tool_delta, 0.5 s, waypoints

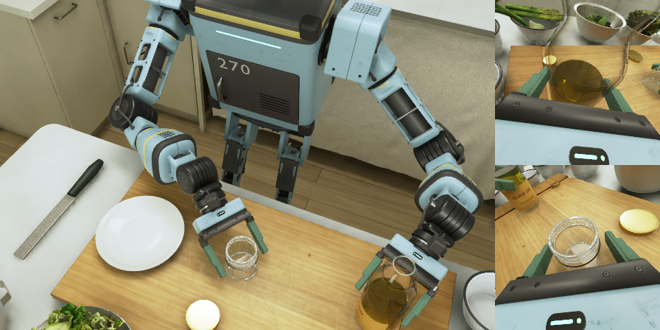R -2 887 489, 49 44 -75, -84 0 -54, 95. L 265 838 373, -65 41 -65, -70 1 71, 93. Camera 1910, 1 76 65, 100 -1 0

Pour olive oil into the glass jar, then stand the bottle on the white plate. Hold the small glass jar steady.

R500500500500500500467 L501500500500500500481
